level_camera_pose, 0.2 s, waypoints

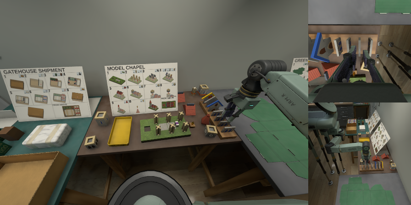R 377 402 331, -1 100 0, 9 0 -100, 18. Base. Head -5 43. Camera 1345, 0 68 73, 100 0 0
R594601333499600500509500400018 B500500500 E500500

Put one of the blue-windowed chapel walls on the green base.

R594602333500600500509500400018
